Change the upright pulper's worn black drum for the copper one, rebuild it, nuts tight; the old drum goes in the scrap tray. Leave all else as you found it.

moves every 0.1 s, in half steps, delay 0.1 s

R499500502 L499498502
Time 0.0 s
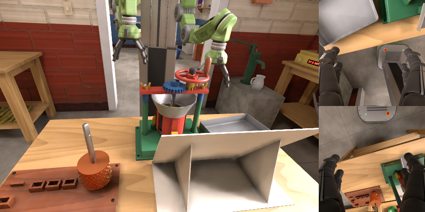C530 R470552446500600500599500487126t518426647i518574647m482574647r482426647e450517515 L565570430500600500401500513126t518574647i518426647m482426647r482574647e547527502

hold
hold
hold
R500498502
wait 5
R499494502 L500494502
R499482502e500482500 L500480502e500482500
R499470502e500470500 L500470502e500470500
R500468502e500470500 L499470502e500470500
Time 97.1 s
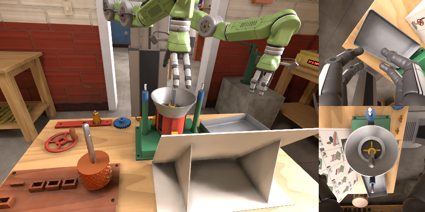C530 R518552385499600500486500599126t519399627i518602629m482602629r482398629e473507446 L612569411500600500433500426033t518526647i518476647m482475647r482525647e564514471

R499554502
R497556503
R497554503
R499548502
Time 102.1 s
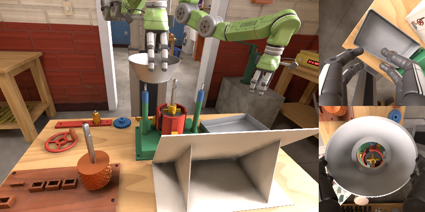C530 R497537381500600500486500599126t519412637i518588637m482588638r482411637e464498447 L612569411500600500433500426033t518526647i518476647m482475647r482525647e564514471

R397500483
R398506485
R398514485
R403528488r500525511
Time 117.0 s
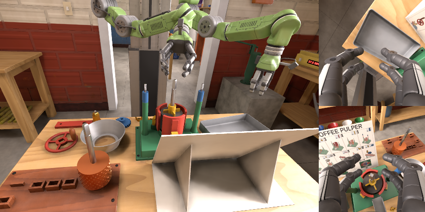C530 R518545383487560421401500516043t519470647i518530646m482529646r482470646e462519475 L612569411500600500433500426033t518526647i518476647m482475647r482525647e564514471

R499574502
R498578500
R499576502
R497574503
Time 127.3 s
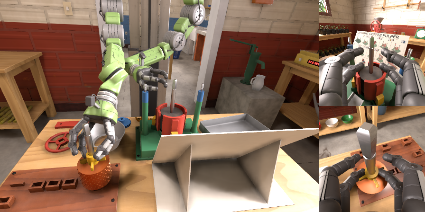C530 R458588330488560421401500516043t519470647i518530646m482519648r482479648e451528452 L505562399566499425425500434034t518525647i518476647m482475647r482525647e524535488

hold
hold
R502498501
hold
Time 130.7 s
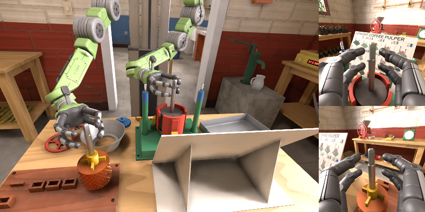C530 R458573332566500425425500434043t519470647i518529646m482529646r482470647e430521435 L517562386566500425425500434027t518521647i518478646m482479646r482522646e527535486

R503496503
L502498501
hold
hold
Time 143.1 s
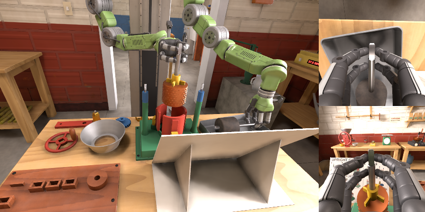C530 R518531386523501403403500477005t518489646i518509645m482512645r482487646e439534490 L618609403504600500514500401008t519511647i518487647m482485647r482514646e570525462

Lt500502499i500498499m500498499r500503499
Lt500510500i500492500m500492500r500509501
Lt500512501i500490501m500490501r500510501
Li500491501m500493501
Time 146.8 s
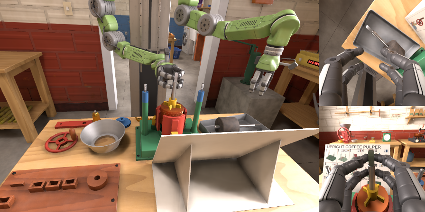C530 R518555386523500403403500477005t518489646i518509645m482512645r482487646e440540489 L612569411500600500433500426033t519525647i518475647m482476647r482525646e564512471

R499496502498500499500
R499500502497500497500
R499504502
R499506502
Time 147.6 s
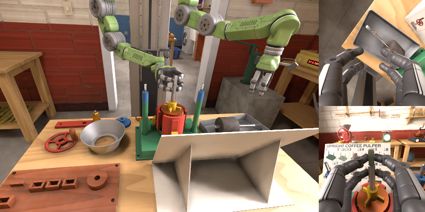C530 R518558386523499403403501477005t518489646i518509645m482512645r482487646e441540489 L612569411500600500433500426033t519525647i518475647m482476647r482525646e564512471

R499494502
hold
hold
R499500502
R499508502
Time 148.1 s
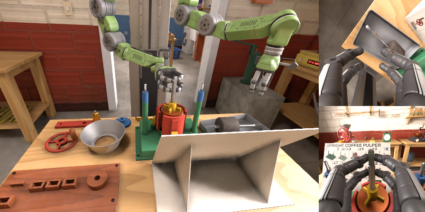C530 R518558386523499403403501477005t518489646i518509645m482512645r482487646e441540489 L612569411500600500433500426033t519525647i518475647m482476647r482525646e564512471

R499510502
R499508502
hold
R497498503
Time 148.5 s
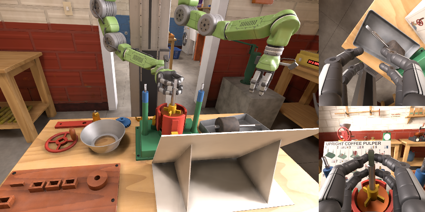C530 R518562386522499403403501478005t518489646i518509645m482512645r482487646e441541488 L612569411500600500433500426033t519525647i518475647m482476647r482525646e564512471

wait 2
R497498503t500519491i499472483m499475488r499529484
Rt500507498i500489496m500491497r500511496
Rt500499500i500501500m500500501r500499500
Rm500501500
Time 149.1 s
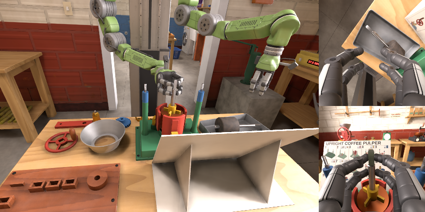C530 R518562386523499403403501477006t518488646i518510646m482512645r482486646e441541488 L612569411500600500433500426033t519525647i518475647m482476647r482525646e564512471

R499498502t500499499i500501499m500501499r500499499
Rt500498499i500501499m500501499r500499499
Rt500494500i500507500m500505500r500495500
Rt500492500i500512500m500510500r500492500
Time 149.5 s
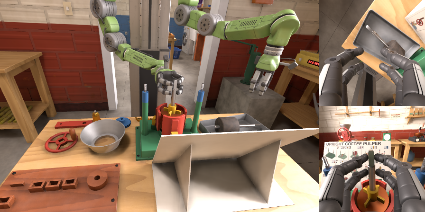C530 R518561386522499403403501477011t518486646i518512646m482515645r482484646e442541488 L612569411500600500433500426033t519525647i518475647m482476647r482525646e564512471

Ri500509501m500508501r500494501
Rt500496501m500504501
R497500505
R492498520
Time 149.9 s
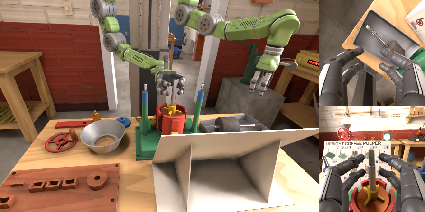C530 R518561386523499403403501477028t518478646i518522646m482523646r482477647e442541488 L612569411500600500433500426033t519525647i518475647m482476647r482525646e564512471

R488498538
R484500555
R484500561
R489498542
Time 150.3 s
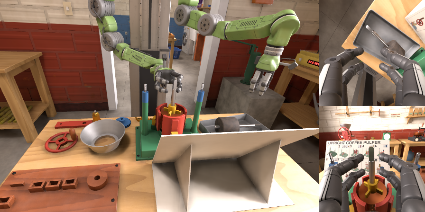C530 R516562393523499403403501477030t518477647i518523646m482523647r482477647e437541491 L612569411500600500433500426033t519525647i518475647m482476647r482525646e564512471

hold
hold
hold
hold
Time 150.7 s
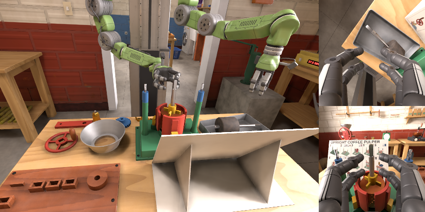C530 R515562399523499403403501477030t518477647i518523646m482523647r482477647e434540492 L612569411500600500433500426033t519525647i518475647m482476647r482525646e564512471

hold
R484490520510508498500t500495500i500506500m500505500r500495500
R472484537520518497500t500489500i500511500m500511500r500489500
R463486542526522498500t500485500i500516500m500516500r500484500
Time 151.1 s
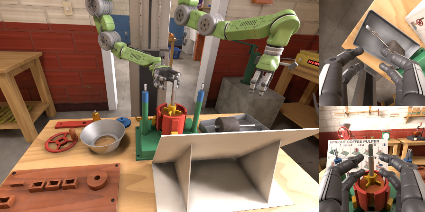C530 R514561400520501402402502480032t518476647i518524646m482524647r482476647e433540492 L612569411500600500433500426033t519525647i518475647m482476647r482525646e564512471

R454490533531524499500t500483500i500518500m500518500r500482500
R446494523531524499500t500483500i500518500m500518500r500482500
R440498514531524499500t500483500i500518500m500518500r500482500
R436500507530526497500t500483500i500518500m500518500r500482500
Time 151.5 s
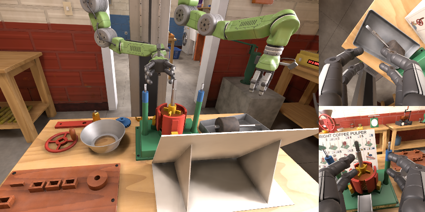C530 R504559407504522402400505497072t518455647i518544647m482544647r482456647e429536492 L612569411500600500433500426033t519525647i518475647m482476647r482525646e564512471

R435500505530526497500t500483500i500518500m500518500r500482500
R438500506531526499500t500485500i500518500m500518500r500482500
R437500505531526499500t500483497i500518497m500518497r500482497
R439502502528526496500t500483493i500517493m500517493r500483493 L499498502
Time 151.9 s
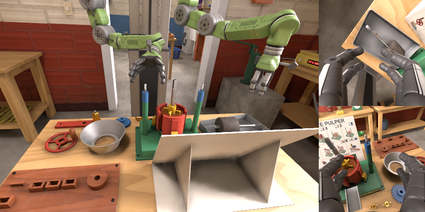C530 R490560408488543411401505516118t518433647i518567647m482567647r482433647e427533494 L612569411500600500433500426033t519525647i518475647m482476647r482525646e564512471

R440502498527526494500t500482490i500517490m500517490r500483490
R447504492527526492500t500482487i500518488m500518488r500482488
R452508487524526490500t500482486i500520487m500520487r500480487
R460510481523528486500
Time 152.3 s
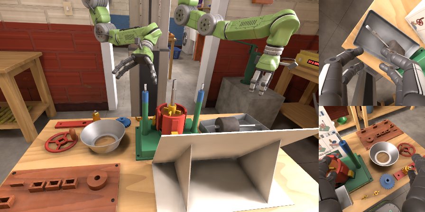C530 R477562408475562425407504535126t518411637i518588638m482588638r482412638e429531496 L612569411500600500433500426033t519525647i518475647m482476647r482525646e564512471

R465512475521528485500
R470514470518528481500
R474516469516528480500
R476516467516528480500
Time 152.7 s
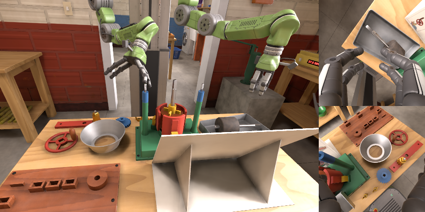C530 R470565403469576442416508554126t518399627i518602629m482602629r482398629e437531494 L612569411500600500433500426033t519525647i518475647m482476647r482525646e564512471

R476514467516528480500
R474514467516528480500
R476516467516528480500
R476516467516528480500
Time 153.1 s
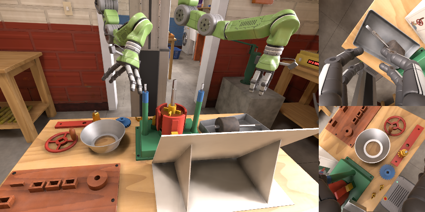C530 R465569396471586459431511572126t518399627i518602629m482602629r482398629e444531486 L612569411500600500433500426033t519525647i518475647m482476647r482525646e564512471

R474516467516528480500
R474516467516528480500
R474516467514526480500
R474516467514526480500
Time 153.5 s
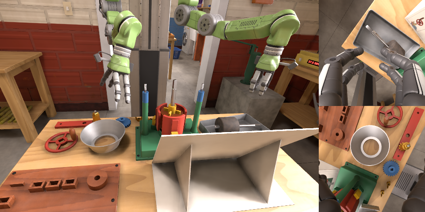C530 R460573388478594476450510586126t518399627i518602629m482602629r482398629e448530475 L612569411500600500433500426033t519525647i518475647m482476647r482525646e564512471

R474516467515528478500
R473522465515528478500
R474532467514526480500
R477556473512524483500
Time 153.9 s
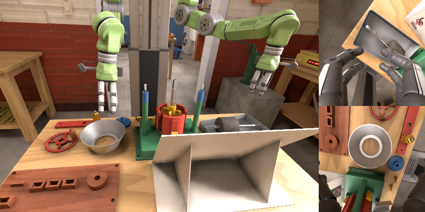C530 R455578381490599491470506595126t518399627i518602629m482602629r482398629e448528462 L612569411500600500433500426033t519525647i518475647m482476647r482525646e564512471

R482574477511520485500
R489578486506512490500
R493570496501506496500
R496542501
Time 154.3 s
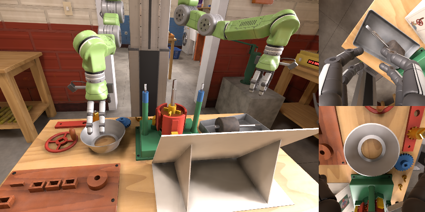C530 R451592376500600500485500599126t518399627i518602629m482602629r482398629e446530453 L612569411500600500433500426033t519525647i518475647m482476647r482525646e564512472

R500514502
hold
hold
R499498502
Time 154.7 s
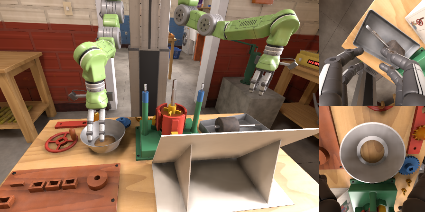C530 R451598376500600500486500599126t518399627i518602629m482602629r482398629e446531453 L612569411500600500433500426033t519525647i518475647m482476647r482525646e564512472

hold
R499508502
R501526504
R501540504
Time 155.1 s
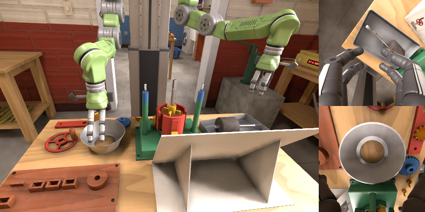C530 R451599376500600500486500599126t518399627i518602629m482602629r482398629e446531453 L612569411500600500433500426033t519525647i518475647m482476647r482525646e564512471

R499544502
R499540502
R499532502
R499520502
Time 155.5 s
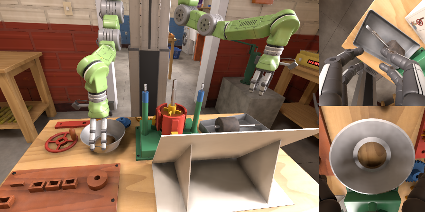C530 R451608376500600500486500599126t518399627i518602629m482602629r482398629e446533452 L612569411500600500433500426033t519525647i518475647m482476647r482525646e564512472

R500506502
R500500502
hold
hold
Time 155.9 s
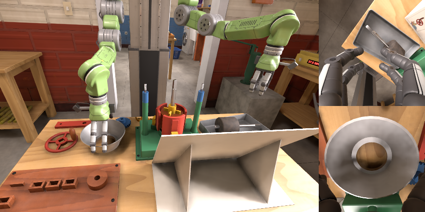C530 R452610376500600500486500599126t518399627i518602629m482602629r482398629e446533452 L612569411500600500433500426033t519525647i518475647m482476647r482525646e564512472

hold
hold
R500500500
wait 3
Rt500505504i500494503m500494503r500506503
hold
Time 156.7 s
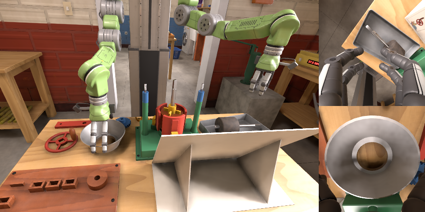C530 R452611376500600500486500599126t518399627i518602629m482602629r482398629e446533452 L612569411500600500433500426033t519525647i518475647m482476647r482525646e564512472

Ri500494503m500494503
Rt500506504i500495503m500494503r500506503
R498498500t500506505i500494504m500495504r500505504
Rm500494504r500505504
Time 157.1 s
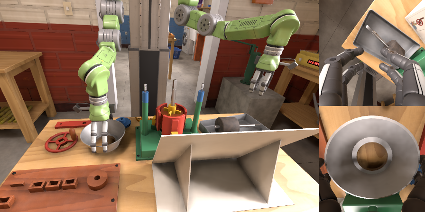C530 R452611376500600500486500599126t518406633i518593634m482592634r482407634e446533452 L612569411500600500433500426033t519525647i518475647m482476647r482525646e564512472

Rt500504503i500500499m500499500r500505503
Rt500505504i500502499m500501499r500497498
Rt500501501i500497502m500496502r500499499
Rt500504502i500486507m500486507r500506503
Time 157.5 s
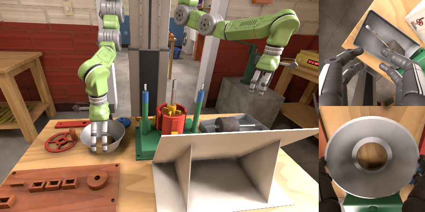C530 R452610376500600500486500599126t518411637i518592635m482592635r482408635e446533452 L612569411500600500433500426033t519525647i518475647m482476647r482525646e564512471

Rt500509504i500480510m500478511r500515508
Rt500512506i500481509m500478510r500517509
R499490502t500513506i500484507m500481508
R499468502i500486507r500517509
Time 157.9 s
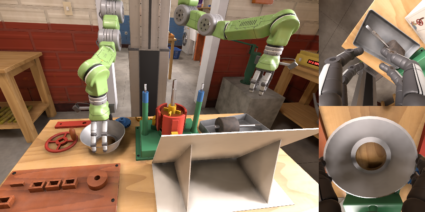C530 R452610376500600500486500599126t519410636i518587638m482586638r482409636e446533451 L612569411500600500433500426033t519525647i518475647m482476647r482525646e564512471

R498438500t500512506
R500414500r500517508
R500400502
R502394500
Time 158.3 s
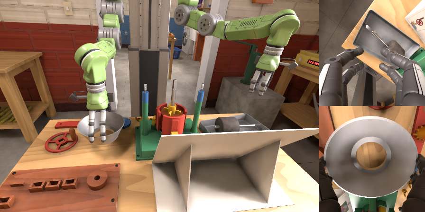C530 R452596376500600499486501599126t519411636i518588638m482587638r482410636e446532453 L612569411500600500433500426033t519525647i518475647m482476647r482525646e564512472

R501394498
R503392495
R505394495
R505394497
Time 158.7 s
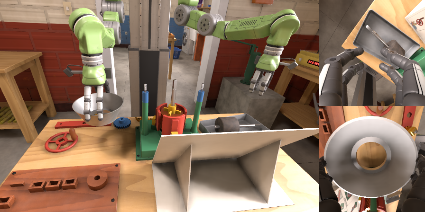C530 R452574375500600499486501599126t519411636i518588638m482587638r482410636e446525452 L612569411500600500433500426033t519525647i518475647m482476647r482525646e564512471

R510392498t499512506i500486506m500481508r500517508
R518394500
R535402502
R555412506
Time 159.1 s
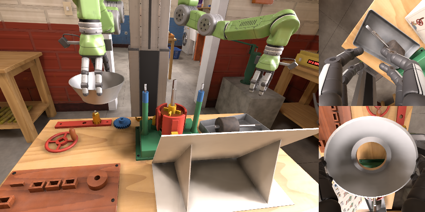C530 R456552374500600499486501599126t518411636i518588637m482587638r482410636e447514449 L612569411500600500433500426033t519525647i518475647m482476647r482525646e564512472

R573430512
R586448515
R594466517e535458500 Le501502498
R599480520t500513506i500487506e538470497
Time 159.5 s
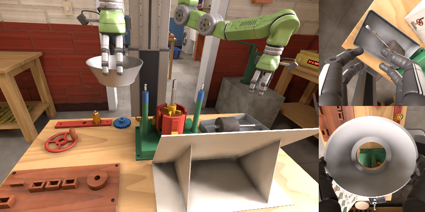C530 R472539376500600500486500599126t518411636i518588637m482587638r482410636e453504447 L612569411500600500433500426033t519525647i518475647m482476647r482525646e564512472

R602490521e540482497 Le501504498
R600496522
R599496520
R595498519t499512506i500487506m500479509
